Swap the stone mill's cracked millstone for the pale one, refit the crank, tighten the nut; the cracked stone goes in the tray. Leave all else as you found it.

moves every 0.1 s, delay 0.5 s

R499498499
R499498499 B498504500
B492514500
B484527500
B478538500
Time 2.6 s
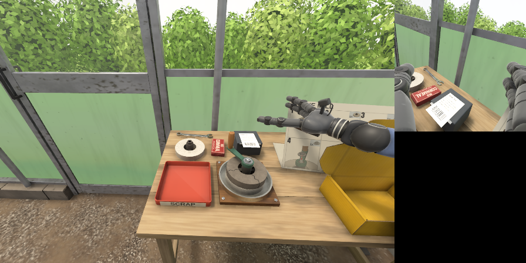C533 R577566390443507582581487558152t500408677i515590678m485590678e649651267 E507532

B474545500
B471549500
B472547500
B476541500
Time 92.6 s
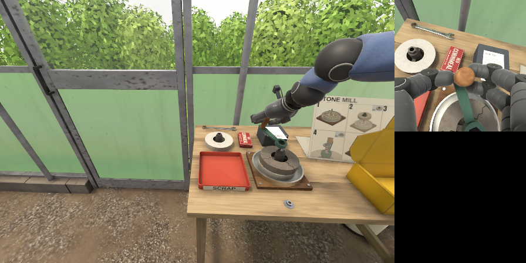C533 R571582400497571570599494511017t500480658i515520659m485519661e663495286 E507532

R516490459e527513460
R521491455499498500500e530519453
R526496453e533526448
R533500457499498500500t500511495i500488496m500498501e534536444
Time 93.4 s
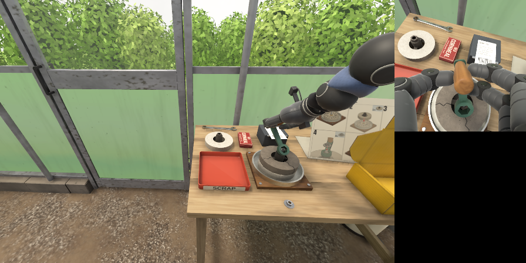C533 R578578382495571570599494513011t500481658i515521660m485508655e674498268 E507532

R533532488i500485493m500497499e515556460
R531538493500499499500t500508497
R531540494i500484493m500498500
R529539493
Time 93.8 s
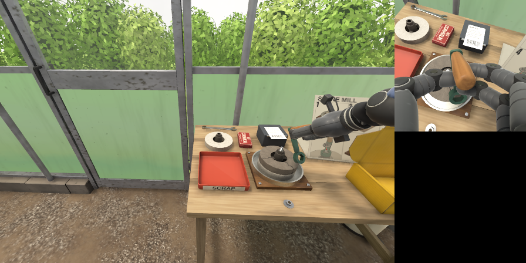C533 R593579366493571570599494516003t500487656i515519661m485505656e686515245 E507532

R526536494500499500500
R520533496t500509495i500494498m500495499
R513530496i500497500
R507522498i500497500
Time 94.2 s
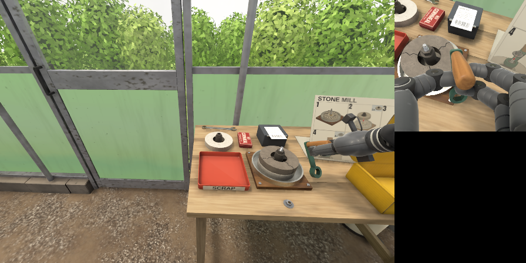C533 R607590360492571570598494518001t500487657i515519661m485503655e693538227 E507532

R502509499t500508495i500496499m500494498
Rt500509495
hold
R499498499t500507497i500497500m500496499
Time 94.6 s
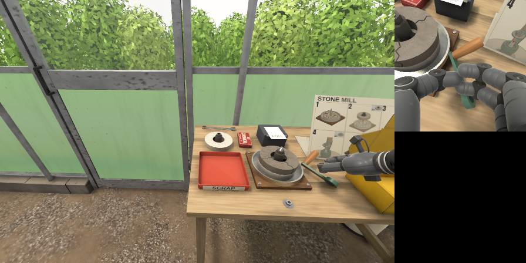C533 R620609358491571569598494519000t500492656i515505655m485503656e694555214 E507532

R499497499t500488513i500516515m500515515
R498495499t500448525i500550527m500553526
R498494499t500422520i500577520m500572522
R498493499t500432507i500561508m500562508
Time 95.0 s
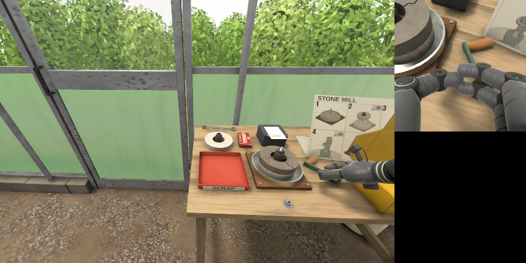C533 R622616358491571569598494519000t500494656i515505657m485503657e694558211 E507532

R498491499i500536496m500540496
R497490499t500484495i500518495m500524494
R497490499t500493497m500513496
R497490499t500495498m500506498
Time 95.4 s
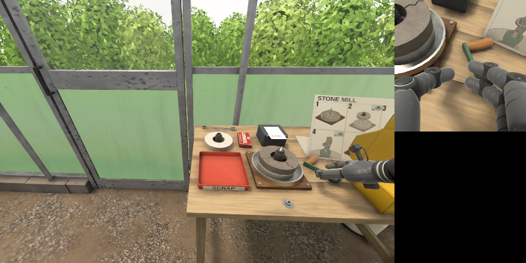C533 R622615358491571569598494519046t500465678i515534680m485533680e694558211 E507532

R497489499
R497489498t500500499
R497489498t500501500
R496489499
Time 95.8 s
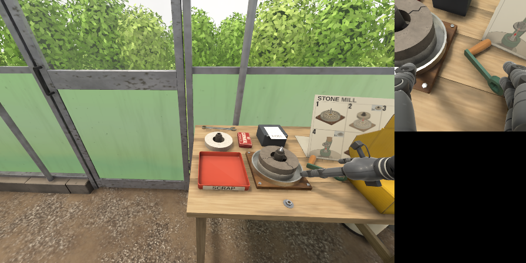C533 R622612357491571569598494519152t500410678i515587679m485588679e694558212 E507532

R495489499499500500500
R494490498
R493490498499501500500
R492490497498501500500
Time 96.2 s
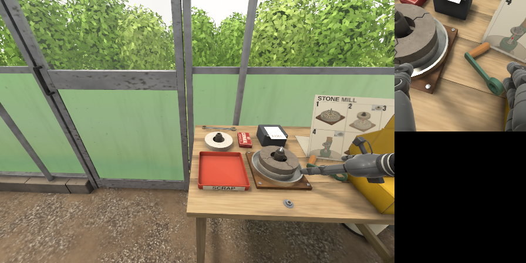C533 R621608357491571569598494519152t500408676i515590678m485590678e694556213 E507532

R490489497497501500500
R489489497497501500500
R489489496496501500500
R488489496496502500500
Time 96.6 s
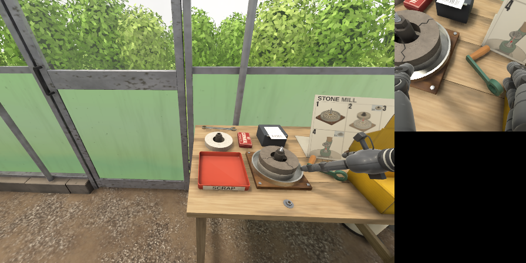C533 R619604357491572569598494519152t500408676i515590678m485590678e694554215 E507532

R487489496496502501500
R487489496496501501500
R487489496496501500500
R487490496495502500500
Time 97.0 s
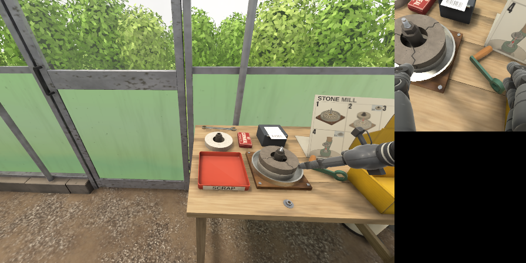C533 R615600355492575566598495517152t500408676i515590678m485590678e694548220 E507532

R486490497495502500500
R486490497495502500500
R486491499495502500500
R485492500495502500500
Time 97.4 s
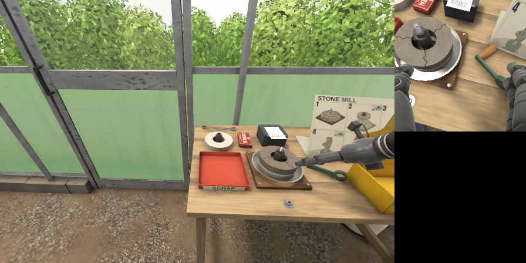C533 R610596354492578562599498515152t500408676i515590678m485590678e694541227 E507532

R484493501494503500500e493476520
R485494503494503500500e491475520
R485495505494503500500
R485497506493503500500
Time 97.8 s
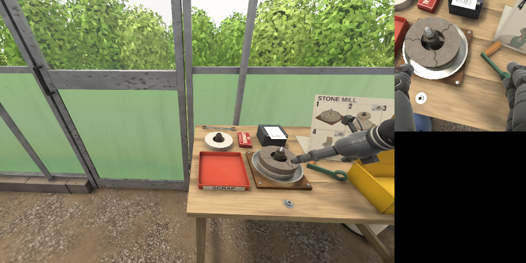C533 R605592353494583556599499512152t500408676i515590678m485590678e692531236 E507532

R485498506493503500500
R486499507494503501500
R487499508494503500500
R488499510494503500500
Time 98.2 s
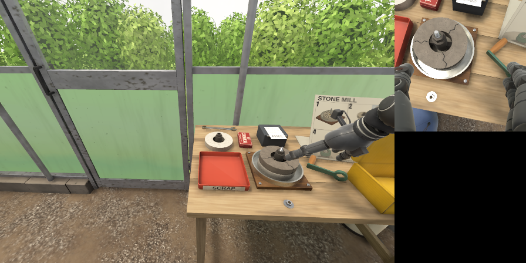C533 R599590353495586550600500509152t500408676i515590678m485590678e688519246 E507532

R488499511494503500500e486484522
R489500512495503500500e485481518
R491500512495502500500e486485517
R493500512495502500500e489491517
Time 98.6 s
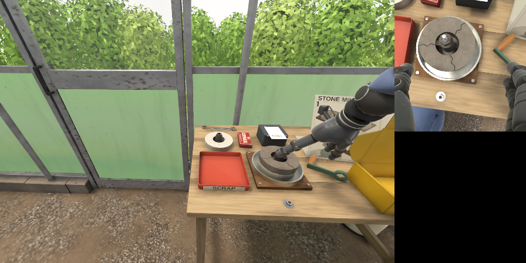C533 R593590357497592540600502503152t500408676i515590678m485590678e682510257 E507532

R494501512496502500500
R494501511497502499500
R495501510497502499500
R495500509497502500500
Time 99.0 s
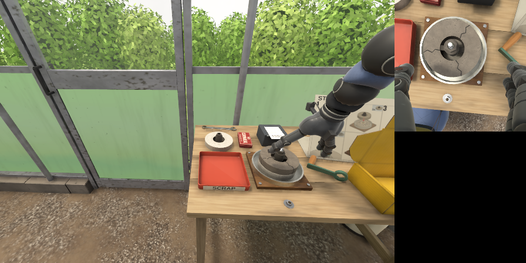C533 R588591362499595532600502499152t500408676i515590678m485590678e675501268 E507532

R495500508497502500500
R495500508498501499500
R495500508498501499500e492492508
R496500506498501500500e491490505
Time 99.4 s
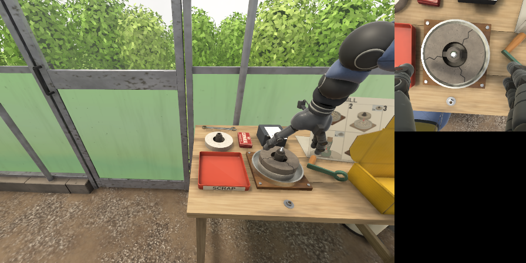C533 R587592366500596526600501496152t500408676i515590678m485590678e669497276 E507532

R497499505498501500500e492490504
R497500505499501500500e492492504
R497500504499501500500
R497499503499501500500
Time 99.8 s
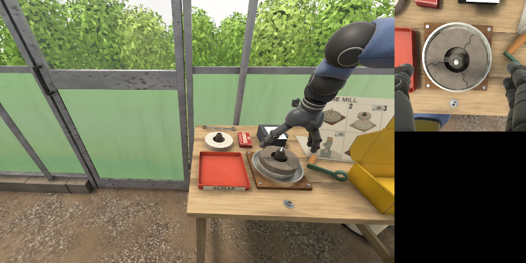C533 R585593370501598522600501493152t500408676i515590678m485590678e665495282 E507532

R498499502
R498499502499500499500
hold
hold
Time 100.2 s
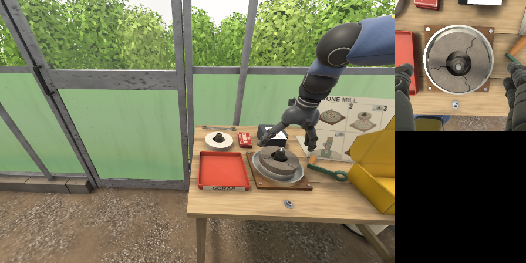C533 R584593374501598519600500492152t500408676i515590678m485590678e661489284 E507532

R499500499
R499507498
R499515498
R499522498
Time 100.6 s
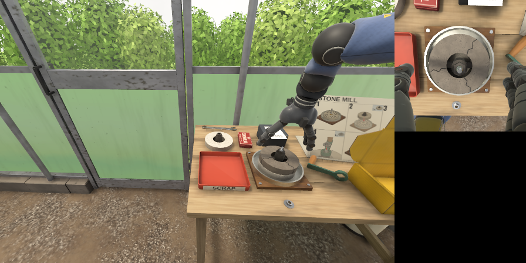C533 R583593375502599517600500491152t500408676i515590678m485590678e659488286 E507532

R498525498
R498524499e505513506
R499522499e504511505
R499518499e504510504
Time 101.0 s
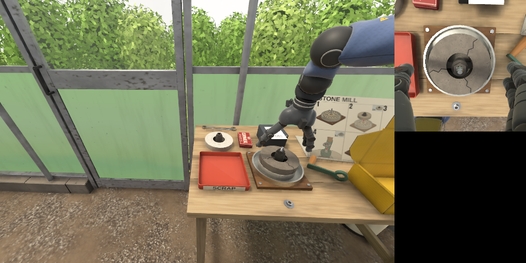C533 R583596375502599517600500491152t500408676i515590678m485590678e659489287 E507532

R499514499
R499507499
R499501499
hold
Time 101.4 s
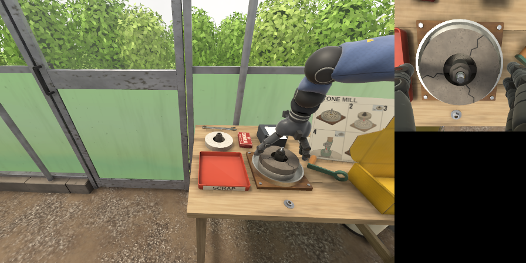C533 R583607374502599517600500491152t500408676i515590678m485590678e660494290 E507532

hold
Rt500505500i500496500m500496500
Ri500495500m500495500
Rt500505500
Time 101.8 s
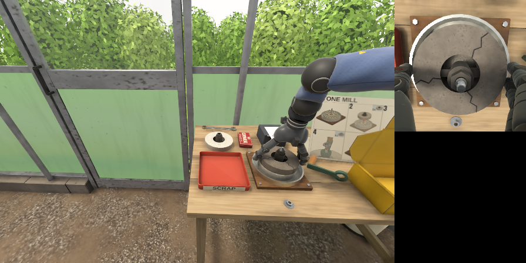C533 R583613374502599517600500491152t500408676i515590678m485590678e660497292 E507532

Rt500504500i500496500m500496500
Rt500504500i500496500m500496500
Rt500499500m500496500
Ri500501499m500496499
Rt500502501i500499500m500499500
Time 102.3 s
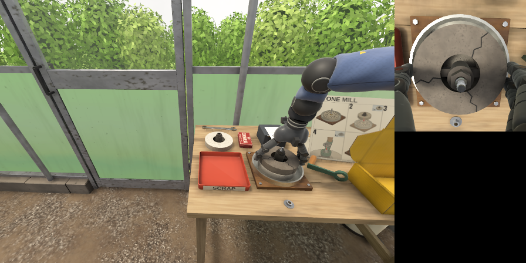C533 R583612374502599517600500491152t500412677i515587679m485587679e660497292 E507532

Rt500509503i500495502m500496502
Rt500515504i500490503m500491503
Rt500516504i500488503m500488503
Rt500515503
R499499499m500488503
Ri500488503
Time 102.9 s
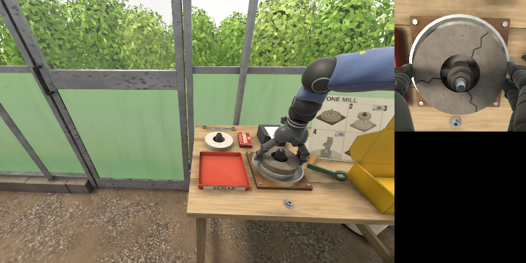C533 R583612374502599517600500491147t500413676i515583678m485581678e660497292 E507532

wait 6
R499498499
R499497499
R499496499
R499495499
hold
R499494499
hold
hold
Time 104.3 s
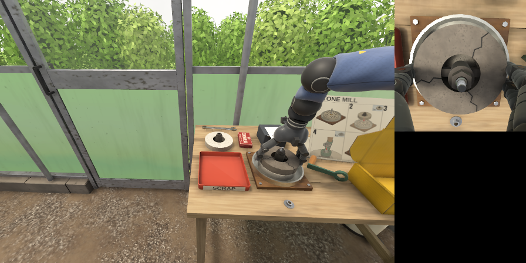C533 R583612374502599517600499491142t500416677i515582679m485581679e660497292 E507532

hold
hold
hold
Rt500520504i500484503m500484503
Rt500522504i500482503m500482503
hold
Rt500522504
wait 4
R499493499
R499491499
R499489499
R499488499
R499487499
R499488499
R498485499
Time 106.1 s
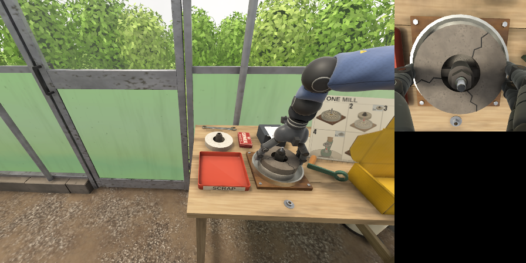C533 R583612374502599517600500491142t500416677i515581679m485580679e660496292 E507532

hold
R499492499
hold
R499494499
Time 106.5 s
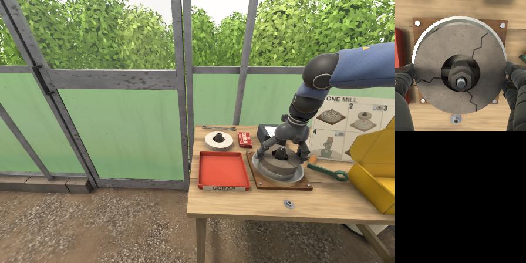C533 R583610374502599517600500491142t500416677i515581679m485580679e660495291 E507532

R499488499
R499481499
R498473499e500492493
R499468499e499489491
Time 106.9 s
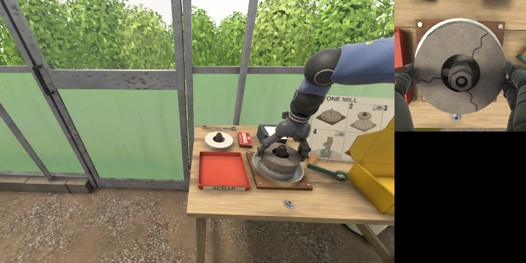C533 R583607374502599517600500491142t500417677i515581679m485580679e660495291 E507532

R499466499e498488491
R498467499e498489492
R494468499500499500500e496488494
R488470499500496500500e493488497
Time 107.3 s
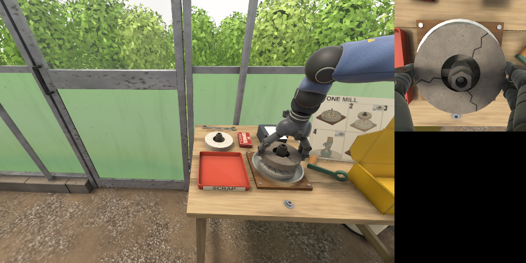C533 R583605374502599517600500491142t500416677i515581679m485580679e660494290 E507532

R476476499500490500500e488488504
R465483498499486500500e484488511
R458487498499484500500e481489516
R458489498500483500500e481491516
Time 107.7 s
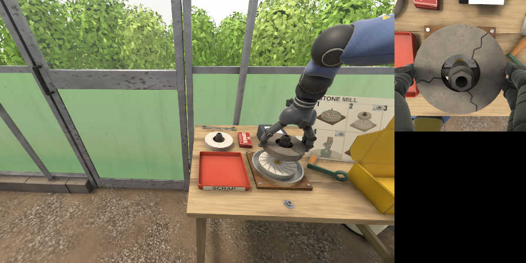C533 R583593374502599517600500491142t500417677i515581679m485580679e659489286 E507532

R458491497500483500500e481492516
R459493497500483500500e481494517
R458498498500483501500e481497518
R459504498500484501500e482500519
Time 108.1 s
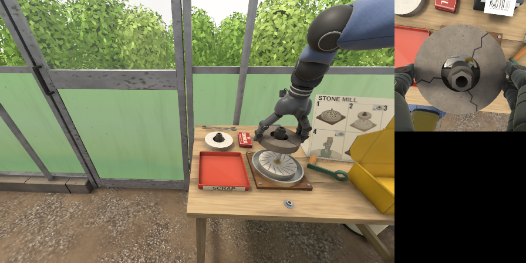C533 R573585374499599516600500504142t500417677i515581679m485580679e653483288 E507532

R463513497500485501500e484505521
R467520497500487501500e486509522
R473526498500489501500e489513522
R477526498501490501500e490515521
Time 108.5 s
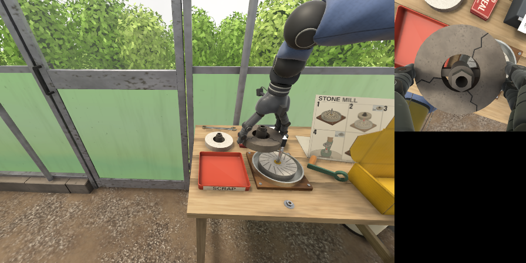C533 R555583374496599515595499530142t500417677i515581679m485580679e644478296 E507532

R479524498501491501500e492514519
R481521498501493501500e492513517
R484516498501494501500e493511513
R487513498501495501500e495510510
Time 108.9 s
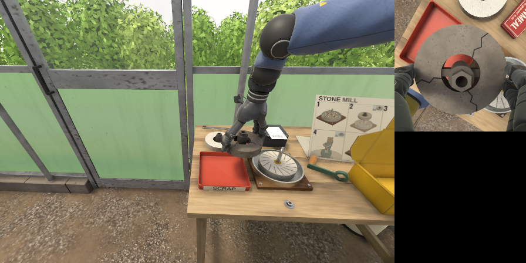C533 R539591373493599513586499551142t500417677i515581679m485580679e636479306 E507532

R490508498500496501500e495508508
R493504498500497500500e497506506
R496499499e500504503
Re502502500
